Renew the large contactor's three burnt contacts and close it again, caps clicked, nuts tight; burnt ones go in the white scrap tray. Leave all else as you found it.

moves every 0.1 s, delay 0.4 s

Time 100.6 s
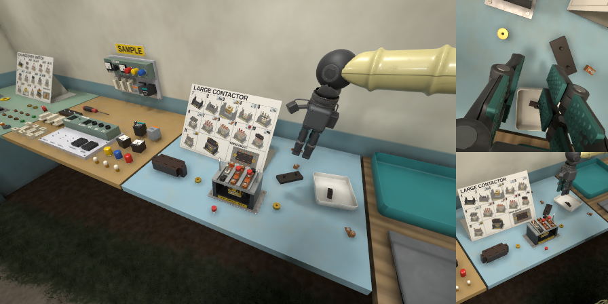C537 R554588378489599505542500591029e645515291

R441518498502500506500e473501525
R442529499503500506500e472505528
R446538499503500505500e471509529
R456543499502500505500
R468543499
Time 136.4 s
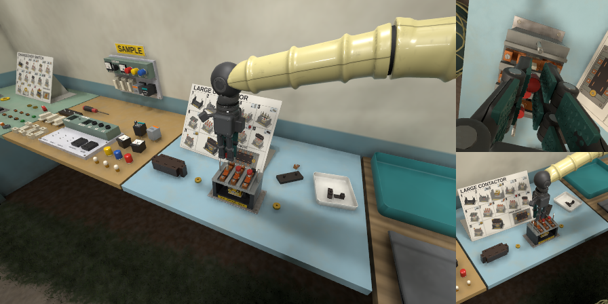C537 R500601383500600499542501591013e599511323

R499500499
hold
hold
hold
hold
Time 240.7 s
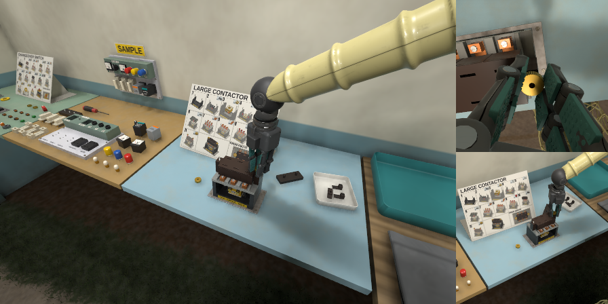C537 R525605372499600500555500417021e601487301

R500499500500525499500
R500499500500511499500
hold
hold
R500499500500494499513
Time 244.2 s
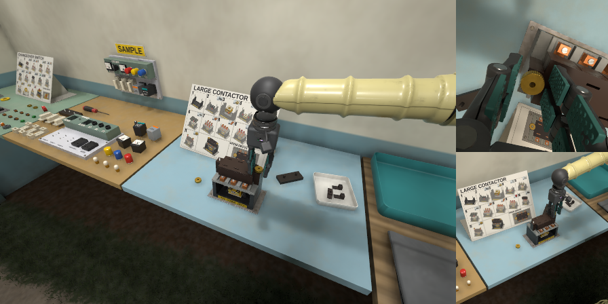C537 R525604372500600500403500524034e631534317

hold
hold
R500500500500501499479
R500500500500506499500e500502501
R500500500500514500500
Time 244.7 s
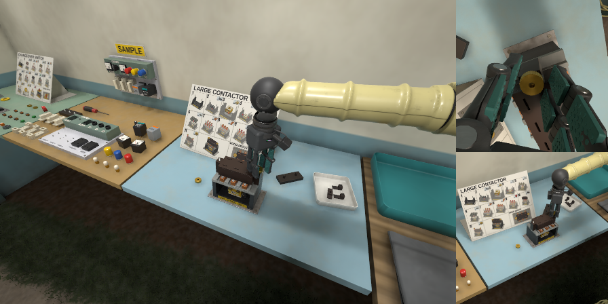C537 R525605372499600500413500450034e632541319

R500500500500529501500
R500500499500544500500e499488496
R500500499500550500500
R500500499500551500500e496485496
R500500500500552500500
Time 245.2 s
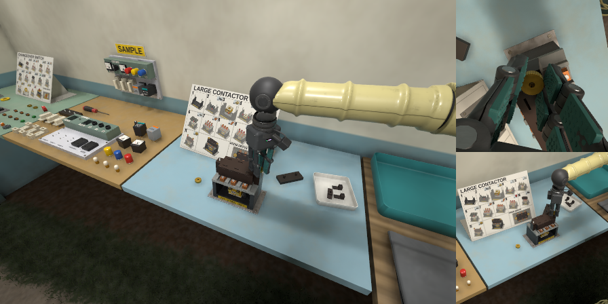C537 R525605372500600500409500458022e632541319

R500500500500552500500e495483496
R500500500500551500500
R500500500500551500500e495483495
R500500500500551500500
R500500500500551500500e493481495
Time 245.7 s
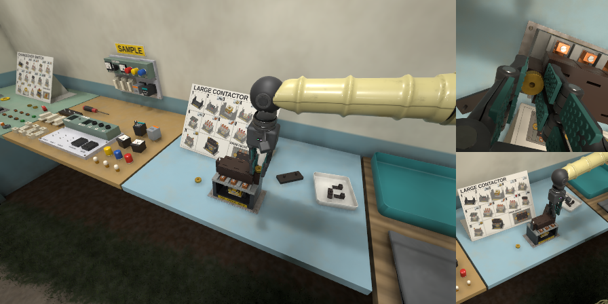C537 R525604372500600500412500547021e630532316

R500500500500552500500e493482495
R500500500500551499500e491480494
R500500500500551499500e489479494
R500500500500550500500
R500500500501540500500e491482494
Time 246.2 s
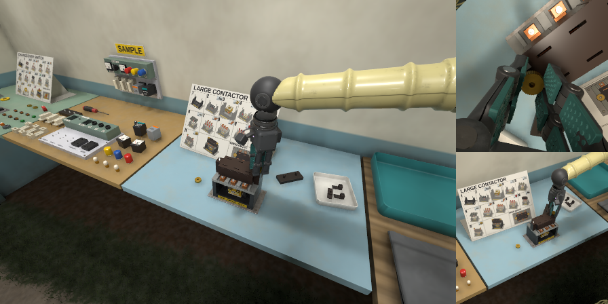C537 R525605372499600500490500599021e627523314

R500500500500530499500
R500500500500525500500
R500500500500524500500e494490497
R500500500500525500500
R500500500500525500500e492489497
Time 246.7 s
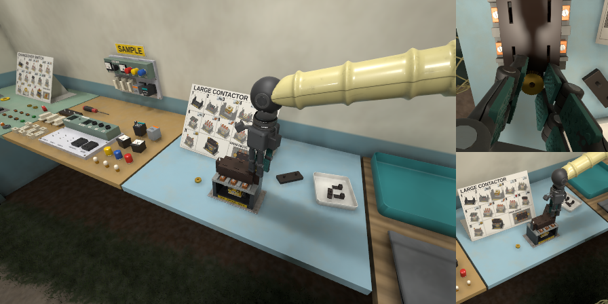C537 R525605372499600500572500569021e622512311

R500500500500525499500
R500500500500524499500e492489496
R500500500501518500500
R500500500501512500500
R500500500500510500500
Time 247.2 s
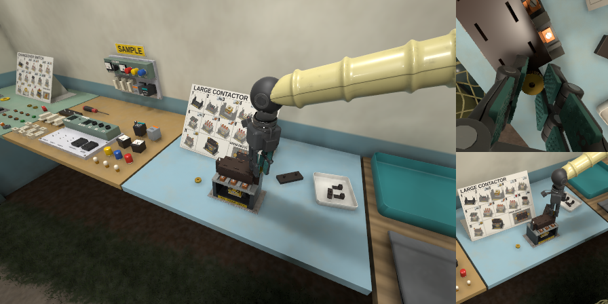C537 R525605372499600500596501529021e618506309

R500500500500509500490
R500500500500509500500
R500500500500510500500
R500500500500510500500e498497499
R500500500500510500500
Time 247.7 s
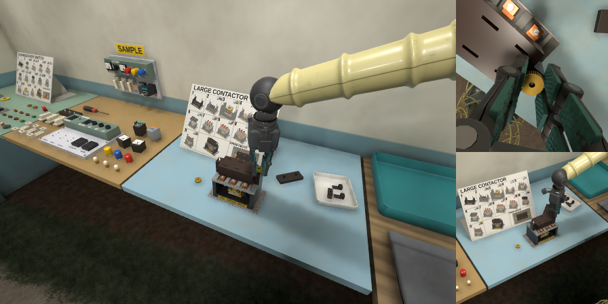C537 R525605372500600500600500500021e615502307

R500500500500510500500
R500500500500510500500
R500500500500510500500
R500500500500510500500
R500500500500510500500e496496499
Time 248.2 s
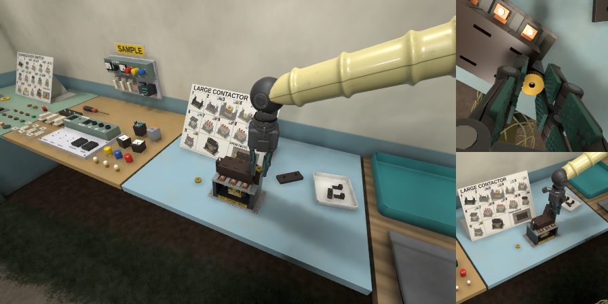C537 R525605372500600500599500485021e614500306

R500500500500499500500
hold
hold
hold
hold
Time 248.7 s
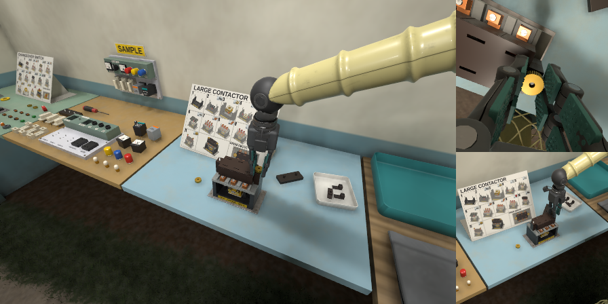C537 R525605372499600500595500470021e612497306

R500500500500505500500
R500500500500511500500
R500500500500511500500
R500499500500509500500
R500500500500498500500
hold
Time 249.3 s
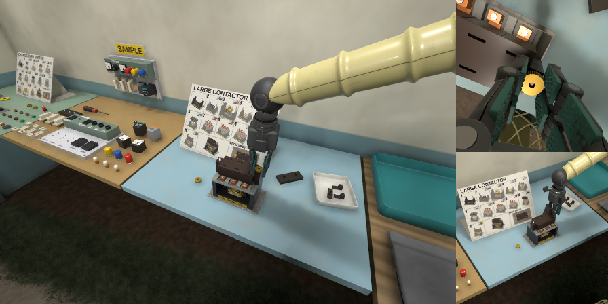C537 R525605372499600500596501472021e612498306

hold
hold
hold
R500500500500499499521
hold
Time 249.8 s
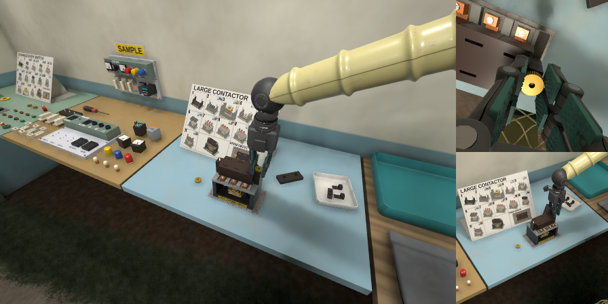C537 R525605372499600500594501466021e611496305

hold
hold
hold
hold
R500498500
R501495499
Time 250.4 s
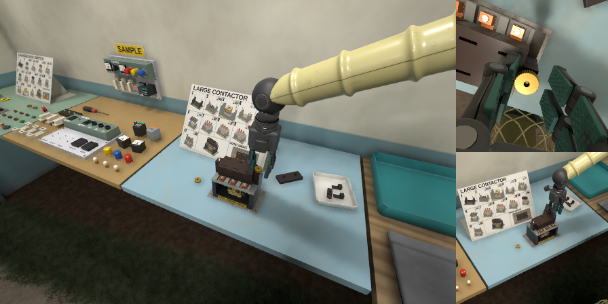C537 R525605372499600500594501467041e611496305

R499489500500500499500
R498481500e501495495
R497477501500496500500
R494481503499490500500
R485488506499481500500
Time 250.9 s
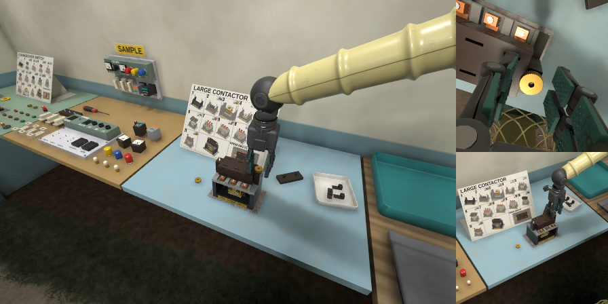C537 R525604372499600500594501467042e610496305

R474496510500468499500e492516520
R467500514500457500500e489525529
R463501517499450500500e484528532
R460501517500446500500e480528533
R457501517500445500500e477529532
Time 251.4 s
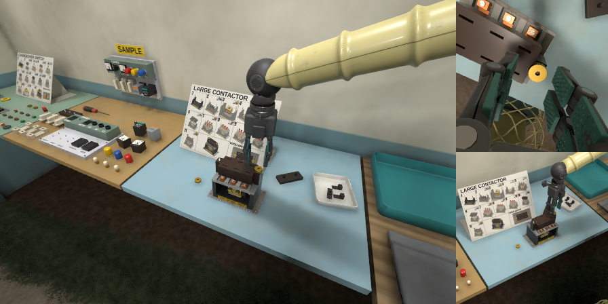C537 R521595374500600499598500483042e610495305

R458501517500446500500e475529530
R461502516500447500500e474528528
R461505516500447500500e473528526
R461511516500447501500e471530525
R462519515500450501500e471531523
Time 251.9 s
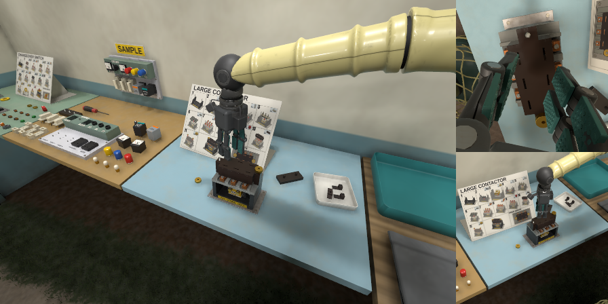C537 R501594382501600499571500570042e600510322

R467528514500456500500e473533521
R473537511501463500500e477534519
R483544507501476500500e486530514
R492546503501488500500e493526510
R498544501501496501500e498523508
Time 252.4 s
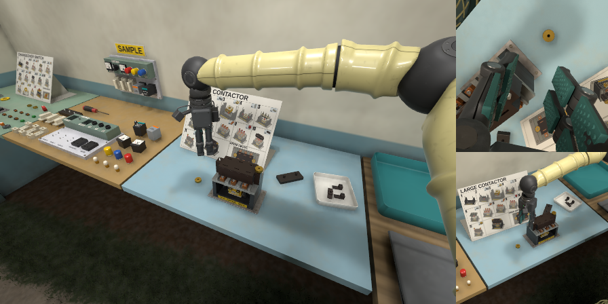C537 R479599391501600499479501598042e585526336

R500540500e500520506
R501531500e501515504
R500522499500500500500e500511503
R500511500
R500505500
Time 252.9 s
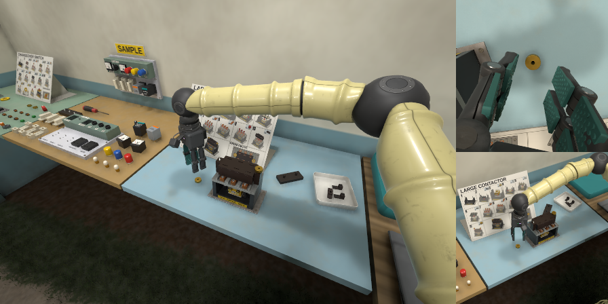C537 R471622395501600500442501582042e577542344

hold
R500500499
hold
hold
R500501501
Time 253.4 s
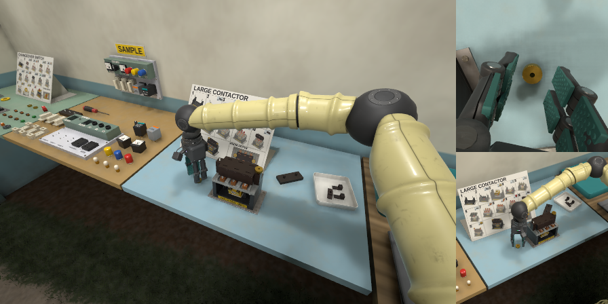C537 R471632395501600500442500582042e577548345

R500503501500501500500
R500508501
R500512500
R500513500
R500512500e500510502
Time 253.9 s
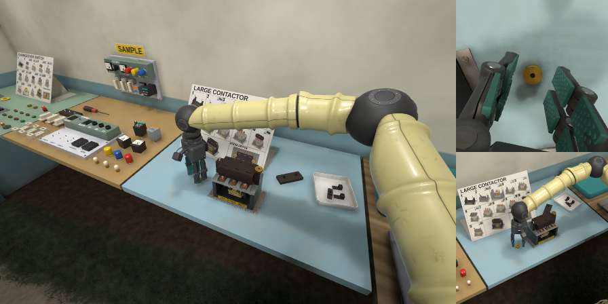C537 R471633395501600500443500582042e576548345

R500509500e502508501
R500505500
hold
hold
hold
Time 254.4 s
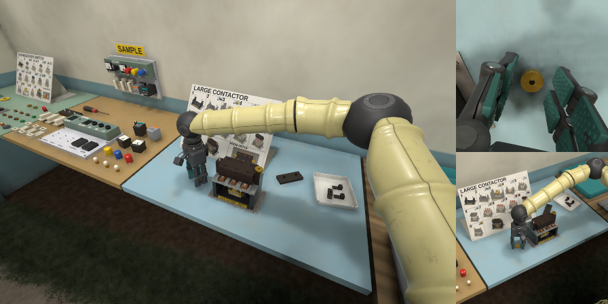C537 R471638395501600500443500582042e576551346

R500500500500500501475
hold
R500500499500500500500
hold
R500500500
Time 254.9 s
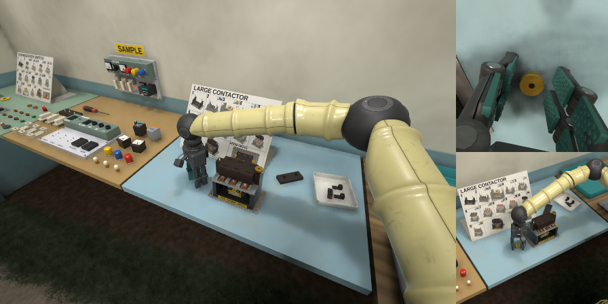C537 R471640395500600500443500582042e576552346

R500498500500500500495
R500495500
R500485500
R500475500e501487497
R500464500e503483495
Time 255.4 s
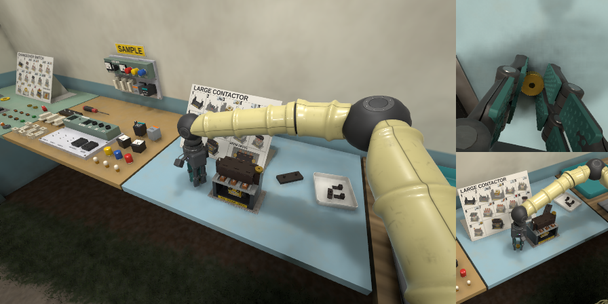C537 R471640395500600500443500582021e577552346

R500459499e503480494
R501455499500499500500e503478493
R503454499500495500500e505479493
R509455497500484500500e510483493
R514457495500473500500e516486492
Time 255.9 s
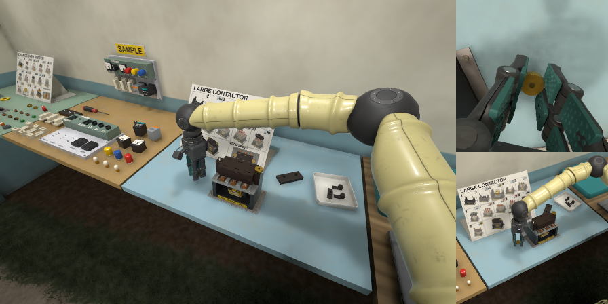C537 R471629395500600500443500582021e577546345

R520465492499462500500e522494493
R524473490499454499500e527501493
R526485490500451499500e529507494
R526494490500451499500e528511495
R525499490499454499500e526513496
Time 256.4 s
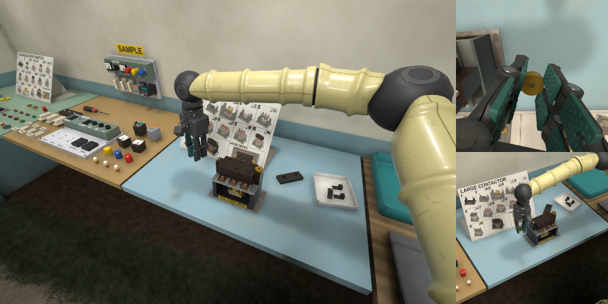C537 R475605394499600501425499567021e582536340

R523502491499457499500e524514496
R516506494499469500500e517512497
R509510496499481500500e510510499
R503510499500491500500e504508501
R500508500
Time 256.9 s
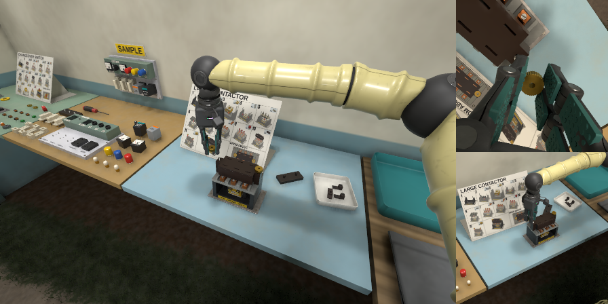C537 R489597388500600501402500483021e598539337

hold
R500501499
hold
hold
hold
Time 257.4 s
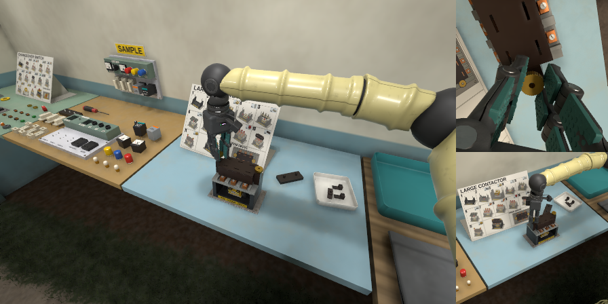C537 R493601387499600500413499451021e603544336

R499500501499500499500
hold
R499502501
R500503500
R500503500
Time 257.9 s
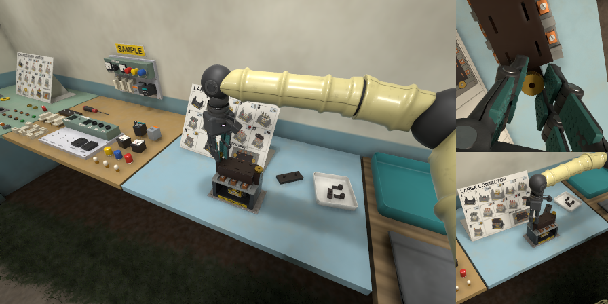C537 R494601386499600500412500452021e603544337

R500502500
R499502500
R500503499
R500503499
R499499500
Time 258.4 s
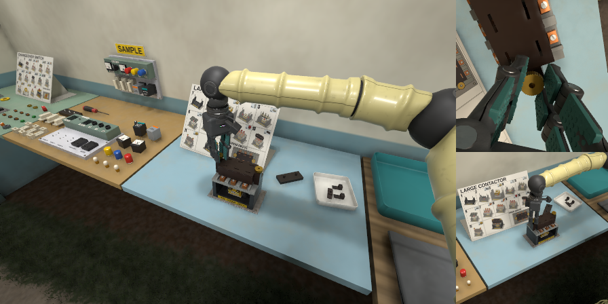C537 R493603387500600500412500452021e602545337

hold
hold
hold
hold
hold
R500500500500506500500
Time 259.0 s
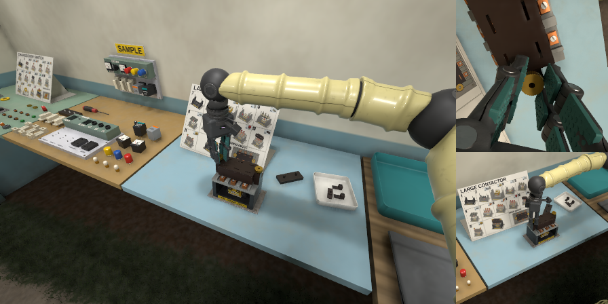C537 R493604387500600499412500452021e602545337

R500500500500514500500
R500500500500529500500e499492498
R500501500501543500500e498490498
R500501500501549499500e497487497
R500501500500551500500
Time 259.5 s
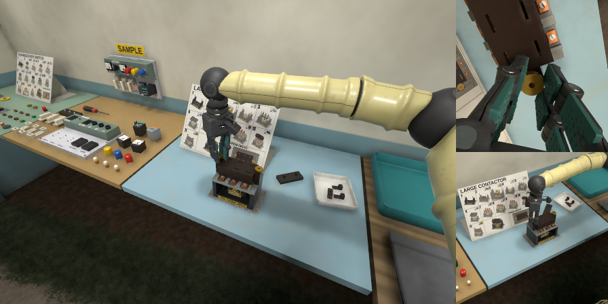C537 R493603387500600499411500455021e602544337

R500500500500551500500e497485496
R500500500501551500500
R500499500501550500500e495483495
R500499500501551500500e495484495
R500499500501551499500e494482495
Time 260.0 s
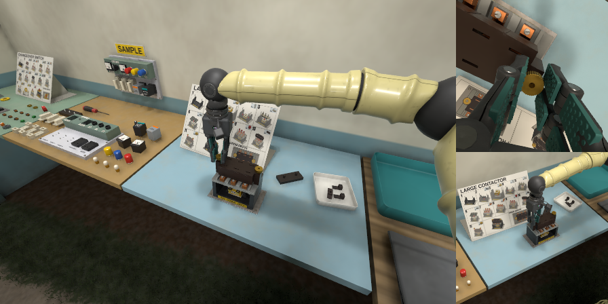C537 R493604387500600500405501531021e601537335

R500499500501552499500
R500499500501553500500e492479493
R500499500501553500500e492481493
R500499500501553500500
R500499500501554499500e489477492
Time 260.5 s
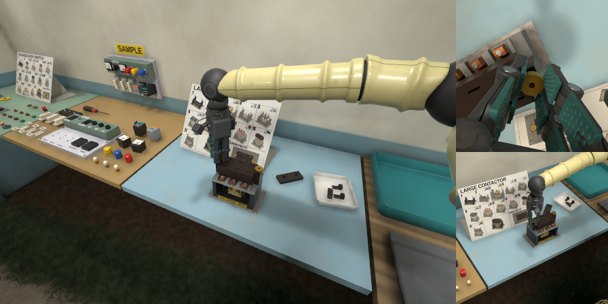C537 R493604387500600499472501596021e599529333

R500499500501554499500
R501499500501554500500e486475490
R501499500501552500500
R501499500500553499500e483476489
R500499500500553499500
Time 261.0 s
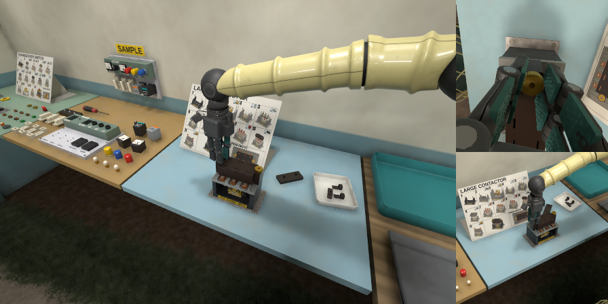C537 R493604387500600500567500574021e594517329

R500499500501553499500e480475488
R501499500501553499500
R501499500501553499500e475475486
R501499500501553499500
R501499500500554500500e470475484
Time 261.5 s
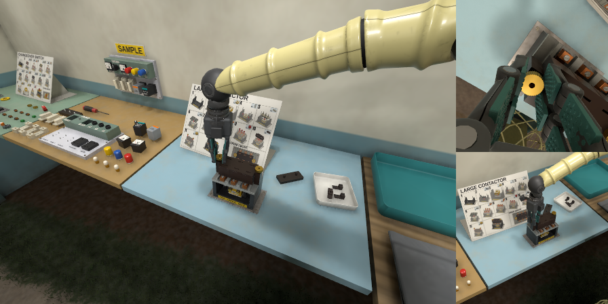C537 R493604387500600499598500481021e586504323

R501499500500554499500e468477484
R501499500501553499500
R501499500501547499500e467481485
R501499500501539499500
R501499501500525499500
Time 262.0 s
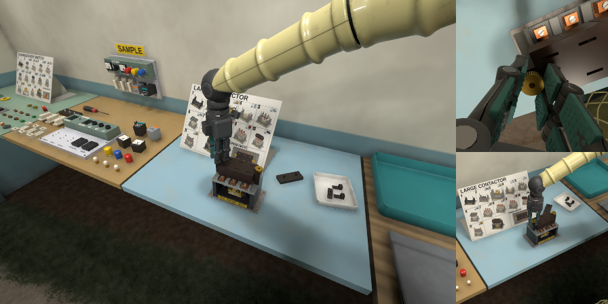C537 R493604387499600499534499406021e572491315

R501499501500510499500
hold
hold
R500500500500500500500
hold
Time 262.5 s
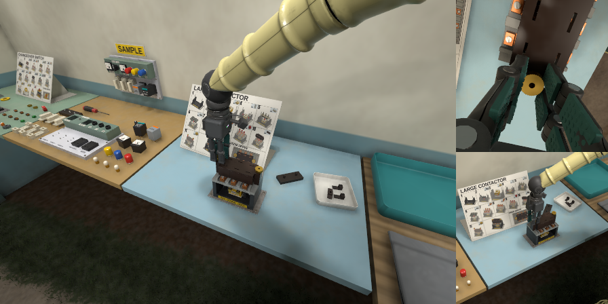C537 R494605387500600499458499409021e558482308

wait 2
R501499500500493499513
R501499500501485499500
R501499500500469500500e522510509
R500499500499454500500e533518516
R501501501499448500500
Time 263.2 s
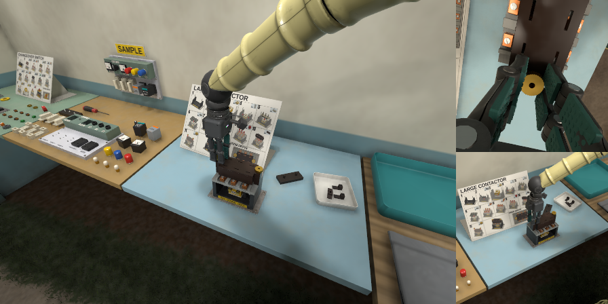C537 R493605387500600499455499411021e557482308

R500501500500448500500e532522516
R498500499500447500500
R499500500499447500500e529525516
R500501500499447500500
R500501500499446500500e524526514
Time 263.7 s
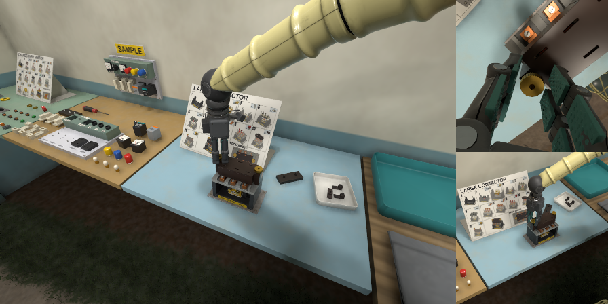C537 R494604387500600499520499402034e568488313

R499500499500447500500e522526514
R499500500500447500500e520526513
R500500500499447500500
R500501500499447500500e515524510
R500500500500447500500e514525510
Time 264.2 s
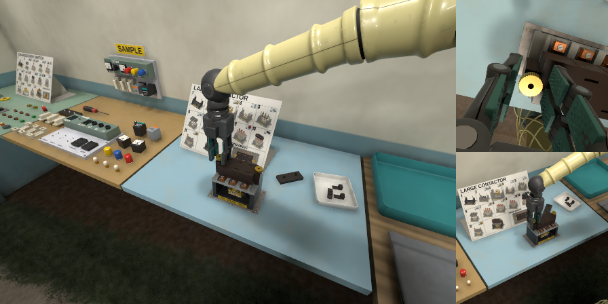C537 R494604387500600500594499466034e584502322

R500500500500448500500e512524510
R499500500499448500500e510523509
R499500500499447500500e509522508
R499501499500446500500e509522508
R500500499500447500500
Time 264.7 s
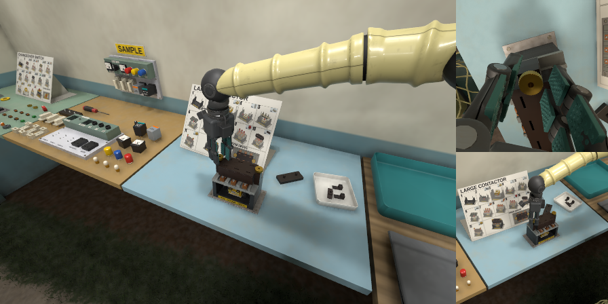C537 R494604387500600500578500563034e593515328

R500500500500448500500e506519506
R499500500500449500500e506520506
R500501500499450500500e505519506
R500500500499449500500e504517505
R499500500500449500500e503516505
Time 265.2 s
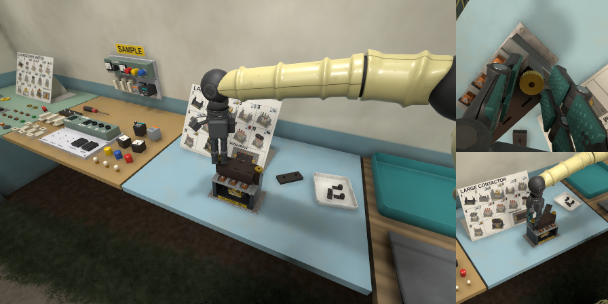C537 R493604387500600500488500599034e598527332

R499500500500449500500e503517505
R500500500500450500500
R500500499500450500500e502515504
R499499499500455500500
R499500500499462500500e500511503
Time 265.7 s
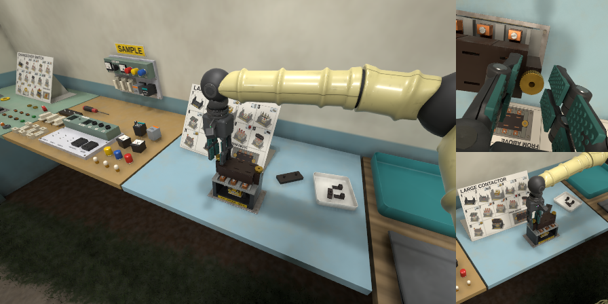C537 R493604387500600500411500545034e601537335

R500500500499475499500
R500500500500490500500
hold
hold
R499500500500501500483
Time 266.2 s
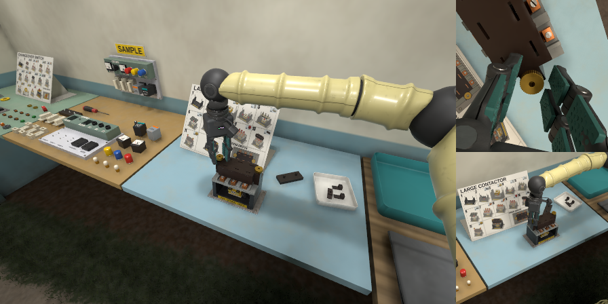C537 R493604387500600500408500460034e602544337

R499500500500506500500
R500500499500514500500e500498500
R500500500501529500500
R500500500501543500500e498488497
R500500500500549499495e497488497
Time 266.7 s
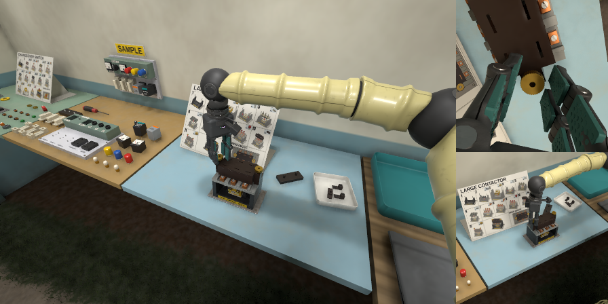C537 R493604387500600500412500452032e602545337

R500500500500551500500e496486497
R500500500501552500500e496484496
R500500500501551499500
R500500500500550499500e494483496
R500500500500551499500e495485496
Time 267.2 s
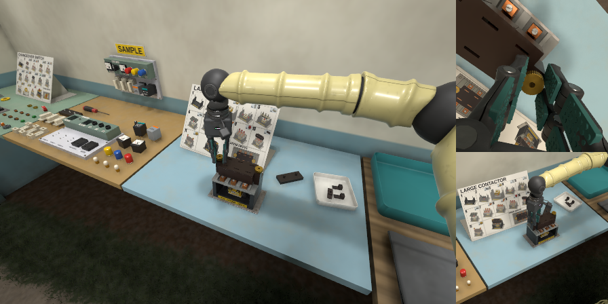C537 R493604387500600499401500511021e602540336

R500500500501551499500
R500500500501551499500e494481494
R500500500501552499500
R500500500501552500500e492480494
R500500500501552500500
